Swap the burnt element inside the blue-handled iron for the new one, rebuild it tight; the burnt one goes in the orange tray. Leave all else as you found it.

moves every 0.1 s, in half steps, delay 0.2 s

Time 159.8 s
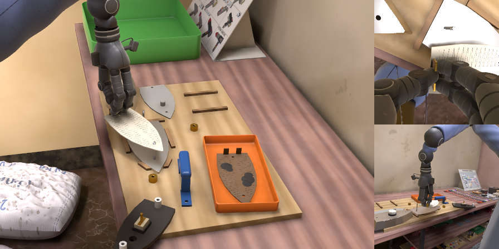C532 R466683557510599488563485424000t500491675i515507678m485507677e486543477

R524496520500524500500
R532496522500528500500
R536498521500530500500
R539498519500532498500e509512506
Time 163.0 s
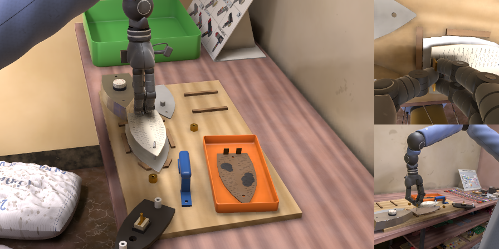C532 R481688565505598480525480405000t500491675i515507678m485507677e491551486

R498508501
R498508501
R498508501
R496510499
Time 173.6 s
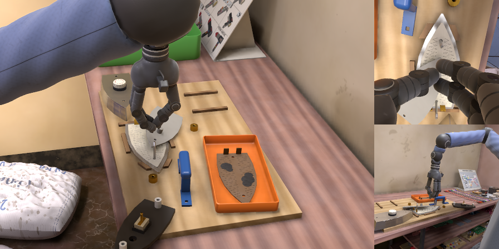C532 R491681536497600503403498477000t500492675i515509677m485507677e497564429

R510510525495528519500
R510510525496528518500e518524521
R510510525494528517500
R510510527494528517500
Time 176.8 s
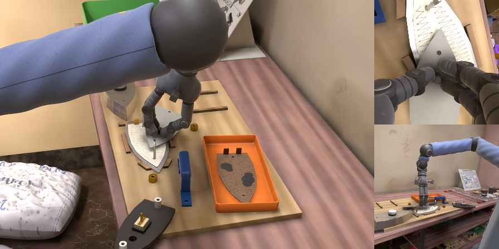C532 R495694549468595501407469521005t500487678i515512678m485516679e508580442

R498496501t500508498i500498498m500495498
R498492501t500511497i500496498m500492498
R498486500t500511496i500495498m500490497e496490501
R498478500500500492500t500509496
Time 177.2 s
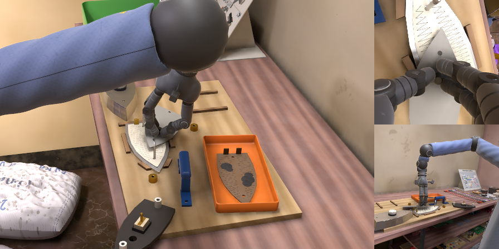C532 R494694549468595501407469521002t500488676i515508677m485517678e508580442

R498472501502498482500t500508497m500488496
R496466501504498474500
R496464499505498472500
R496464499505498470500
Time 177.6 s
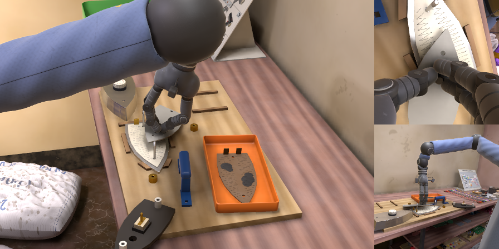C532 R495690549476597502405476520000t500490676i515505676m485517679e505574441

R496466501505498470500
R498470501504500476500
R498476501504500484500
R498486501502500492500
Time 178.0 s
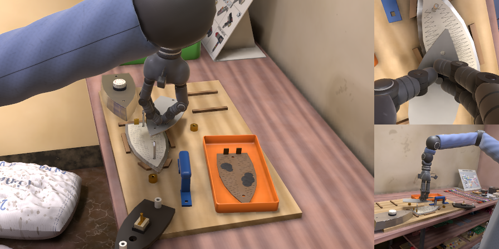C532 R495684549494600505402493519000t500490676i515505676m485517679e502569439

Re495494497
hold
hold
hold
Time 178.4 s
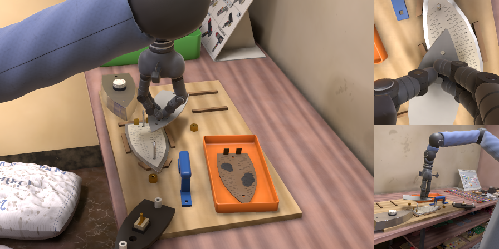C532 R495681549502600506402500519000t500490676i515505676m485517679e500566438

hold
R494494490500490500500
R492492480498482500500
R490492473498474501500
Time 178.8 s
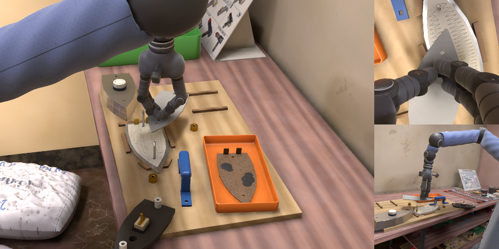C532 R495681549501600506402500518000t500490676i515505676m485517679e500565438

R488494471498468501500
R488496471496466501500
R488498471496466501500t500507497m500487495
R489500471496464501500e492496480
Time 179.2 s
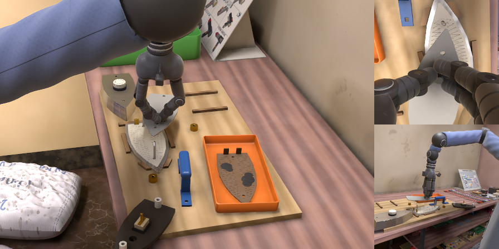C532 R493680543499600505400500498000t500490676i515505676m485517679e498565434

R489502469496466501500e493496478
R490502473498472501500e496502483
R492502482498480501500e500504484
R494502490498490500500e500504490
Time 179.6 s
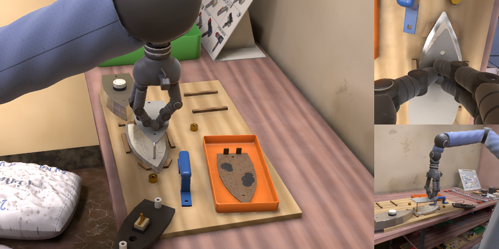C532 R491680536497600502404498472000t500490676i515505676m485517679e497564429

Re499504494
hold
hold
R498500500500500500500
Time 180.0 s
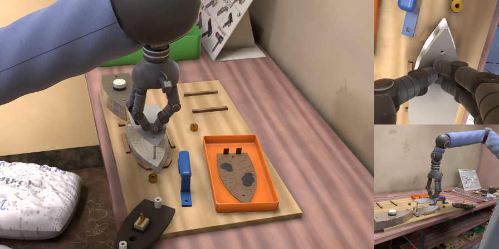C532 R491681534497600501406498467000t500490676i515505676m485517679e496564428

R498504500
R498506501
R498506501
R498506501
R496506501
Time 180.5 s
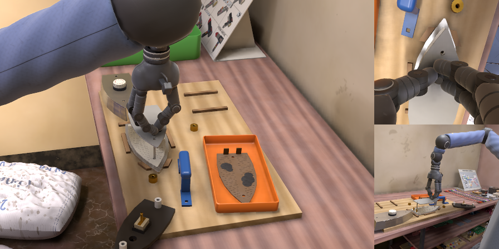C532 R491682534497600501406498467000t500490676i515505676m485517679e497565428

R498504501
hold
R498498501
hold
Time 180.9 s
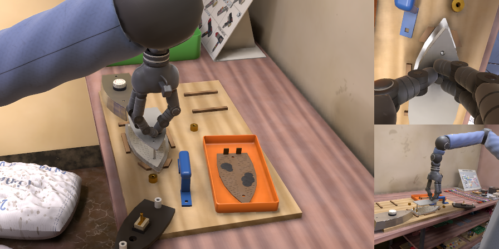C532 R491684534497600501406498467000t500490676i515505676m485517679e497566429

hold
R498508501
R498516501
R498522501
R498520501
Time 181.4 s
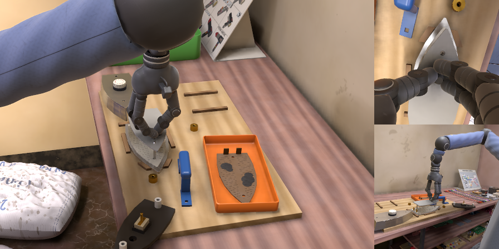C532 R491686534497600501406498467000t500490676i515505676m485517679e498567429

R496518501e505510503
R496516501
R498514501
R498516501
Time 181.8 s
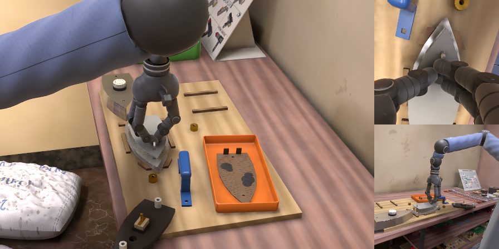C532 R491690534497600501406498467000t500490676i515505676m485517679e500569430

R498514501t500506497m500486494
R498512501
R498508501
R498506501
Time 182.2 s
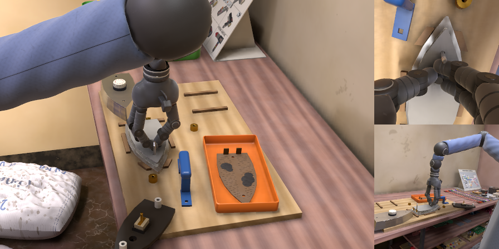C532 R491694534497600501406498467000t500489676i515505676m485517678e501570431

R498504501
hold
hold
hold
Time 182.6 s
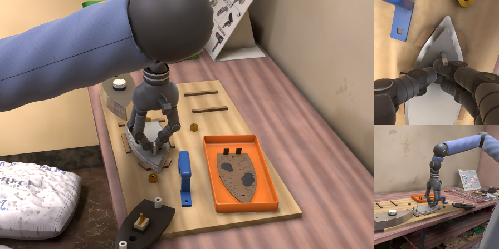C532 R491695534497600501406498467000t500489676i515505676m485516678e501572431

Rt500504499m500493498
R498498500500502500500t500501500i500500501m500499500
Rt500498500i500502500m500501500
R498494501500498500500t500497500i500503500m500502500
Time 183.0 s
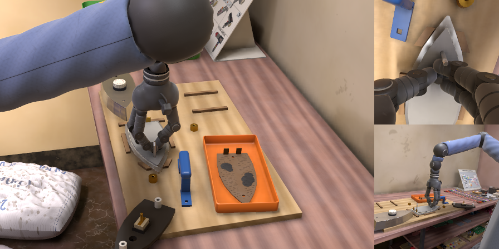C532 R491695534497600501406498467000t500489677i515505676m485517678e501572431

R496476501t500496500i500505500m500503500
R496452501t500490500i500511501m500508499
R497422495500504500500t500483500i500520502m500515500e473460477
R497408485500508500500t500477500i500527502m500522500
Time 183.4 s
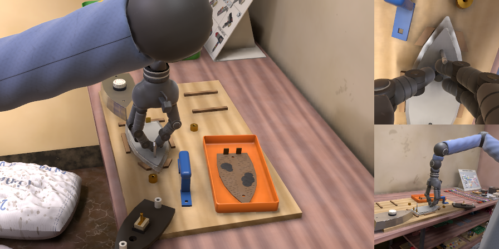C532 R491691534497600501406498467009t500484677i515510676m485521679e500570430

R496432450498516500500t500474500i500530501m500526500
R495474410498524500500t500473499i500530500m500527499
R496498388498532500500t500476500i500526500m500524500e468526383
R497504382498536501500m500513500e463530380
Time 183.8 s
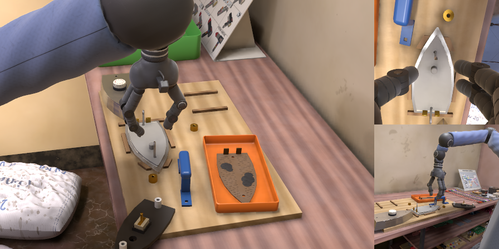C532 R490678527498600501403498475060t500458677i515538678m485544679e494563423

R494502386498538501500m500504500e458536383
R494504388498540501500e455544385
R494504388498540500500e449550385
R494504386496538499500e447556387
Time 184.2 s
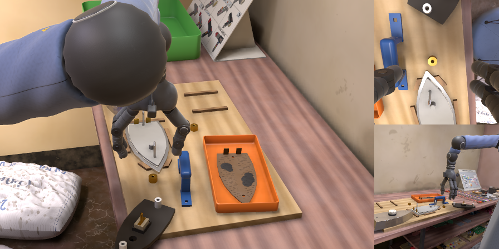C532 R490679503498600502400498501098t500439677i515559678m485561679e487569398

R492504385496536501500e443562392
R493508389496534501500e441564395
R496528406498530501500e448564416
R496546429496522499500e461552437
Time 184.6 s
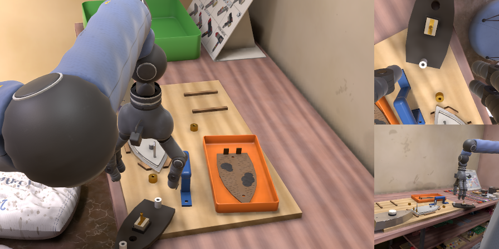C532 R489680476498600502405498530098t500439677i515559678m485560678e472584369

R497554462496512499500e485538470
R496544489e499524487
R498526501
hold
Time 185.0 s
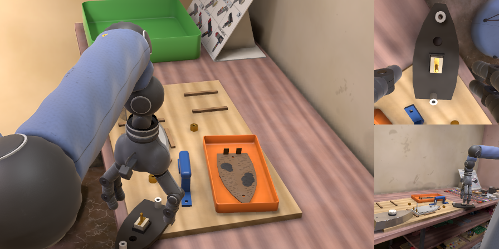C532 R489689466498600501408498540098t500439677i515559678m485560678e467591361

hold
hold
R498512500500502500500
R500526502
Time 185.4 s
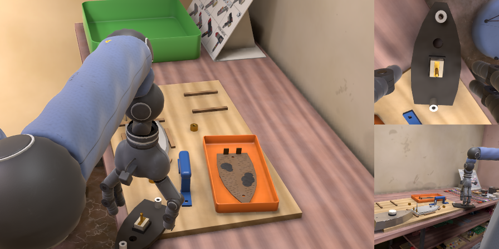C532 R489692466498600501408498540098t500439677i515559678m485560678e468592361

R500532502
R498526501
R498522501
R498516501
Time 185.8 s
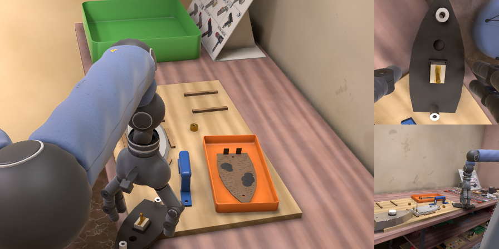C532 R489697466498600501409498541098t500439677i515559678m485560678e469594362

R498508501
hold
hold
hold
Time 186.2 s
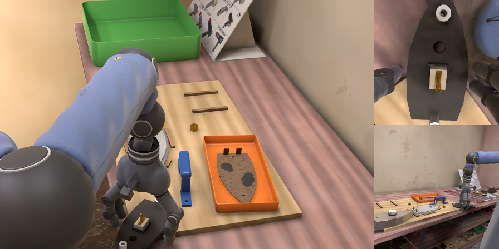C532 R489700466498600501409498541098t500439677i515559678m485560678e470596362

hold
Rt500509500i500492500m500493500
Rt500513500i500489500m500489500
Ri500489500m500489500
Rt500507500i500495500m500489500
Rt500503499m500497499
Rt500515498i500489499m500489499
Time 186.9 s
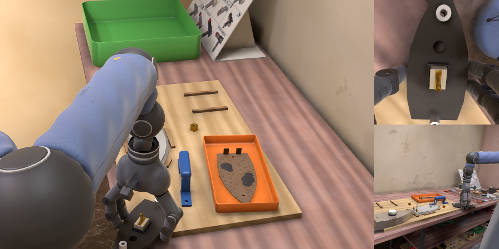C532 R489700466498600501409498541082t500447677i515551678m485553679e470596362

Rt500526495i500480497m500481497
Rt500528495i500478497m500478498
R498492501t500530494i500476496m500475497
R498484501
R497470503e491492494
R496458507500498500500e490482498
R495454519500496500500
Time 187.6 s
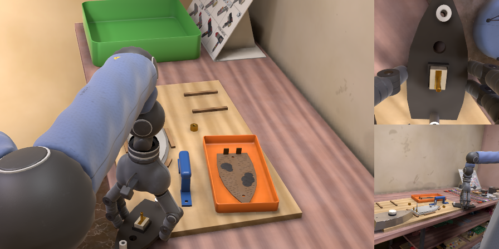C532 R489699466498600501409498541079t500449676i515550678m485552678e470596362

R497454540500492500500
R496458561500486500500
R496464575500482500500e536448564
R495468581500482500500e539448571
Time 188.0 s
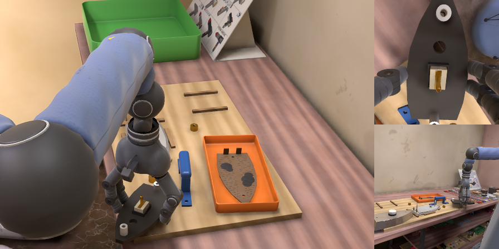C532 R489691473498600501406498535079t500449676i515550678m485552678e473587368

R495468583500480500500e536450572
R494466585502478500500e532456573
R496468585502478500500e530458575
R496470585502478500500e530462575
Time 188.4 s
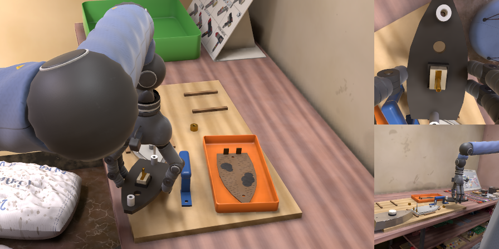C532 R489686488498600500403498523079t500449676i515550678m485552678e480577381

R494474587502476500500e528466574
R496476587502476499500e526472580
R496482587500478498500e528476583
R496484587500478500500e526478582
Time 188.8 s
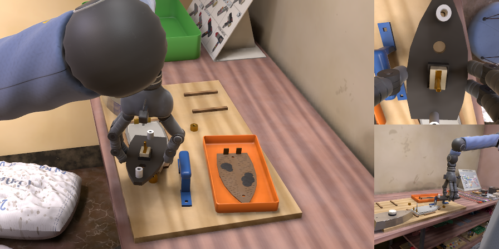C532 R488682506498600500400498507079t500449676i515550678m485552678e486567400

R494486587502478500500e522482581
R494486587502478500500e520484579
R494486585502480499500e516486578
R496486579502482499500e512488573
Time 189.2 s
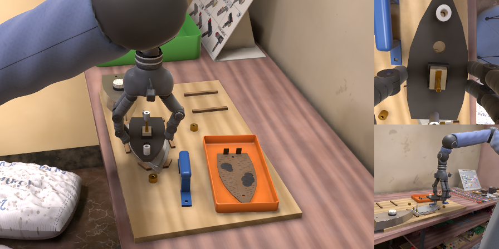C532 R488680527498600499401497488079t500449676i515550678m485552678e493561424

R496488569502486499500e510492562
R497492557502490500500e510500552
R496502542500492500500e511504540
R498510526500494500500e510508527
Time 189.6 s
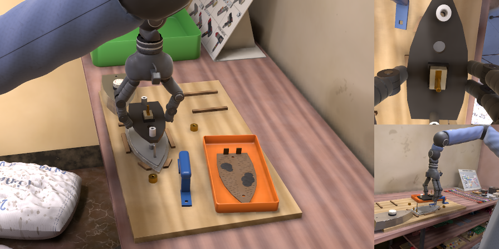C532 R487679542498600499403498478079t500449676i515550678m485552678e495558439

R497514514e509512513
R497510505502498499500e506512501
Re503508497
hold
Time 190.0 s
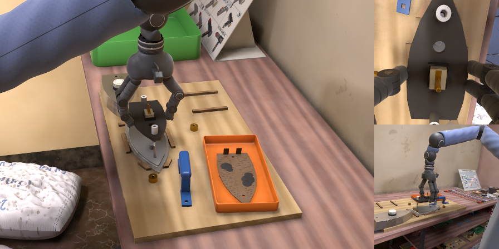C532 R487683545498600499403498475079t500449676i515550678m485552678e497560443

hold
hold
R498496501
R496498501500502500500
R496502501
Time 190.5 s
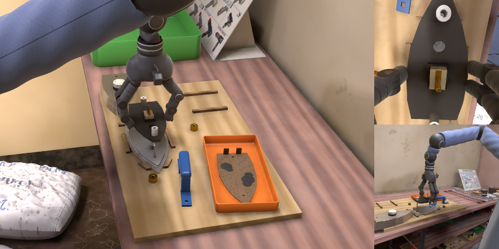C532 R487683546498600499403498474079t500449676i515550678m485552678e497560443

R496502501
R498502501
R498502501
R498502501
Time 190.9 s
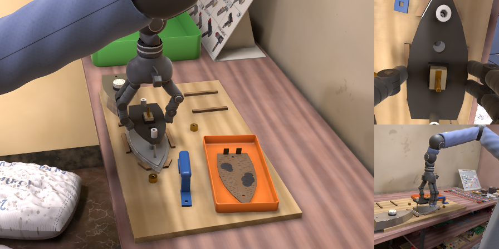C532 R487685546498600499403498475079t500449676i515550678m485552678e498561444

R498502501
R498500501
hold
hold
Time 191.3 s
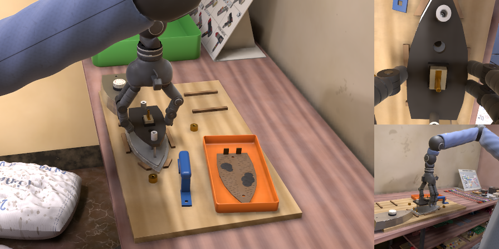C532 R487687546498600499403498475079t500449676i515550678m485552678e499562444

hold
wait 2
R498498500
R498502500
R498504501e502506500
